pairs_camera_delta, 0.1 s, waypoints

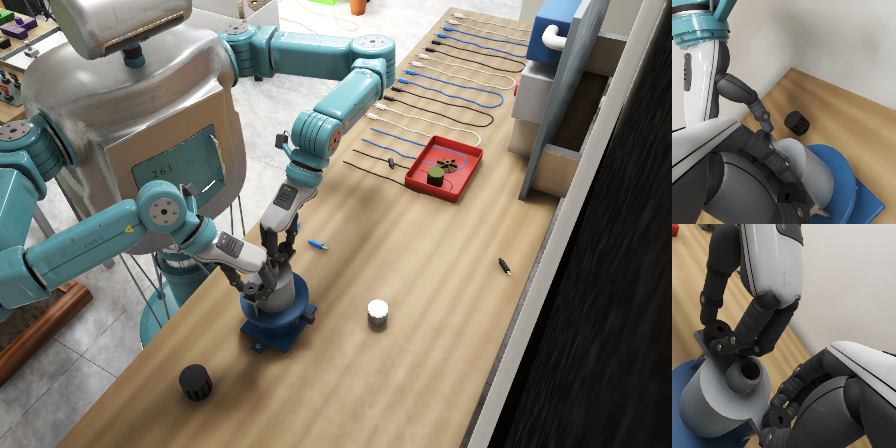R -148 109 924, 3 68 73, 98 13 -16, 18, tips 15 31 124, 21 64 125, 4 63 125. L -96 40 986, 4 68 73, 56 -62 55, 18, tips 16 -30 125, 21 -63 126, 4 -63 126. Camera 920, -3 -68 -73

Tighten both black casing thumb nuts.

R: position x=+2 y=+0 z=+0 rotation rx=+0.6 ry=+9.7 rz=+10.8 grip=-14 thumb thumb_x=+2 thumb_y=+14 thumb_z=-4 index index_x=-1 index_y=-7 index_z=-2 middle middle_x=+0 middle_y=-5 middle_z=-2 | L: position x=+1 y=+0 z=+0 rotation rx=+0.5 ry=+9.7 rz=+10.6 grip=-14 thumb thumb_x=+0 thumb_y=-15 thumb_z=-4 index index_x=-1 index_y=+10 index_z=-3 middle middle_x=+1 middle_y=+6 middle_z=-2
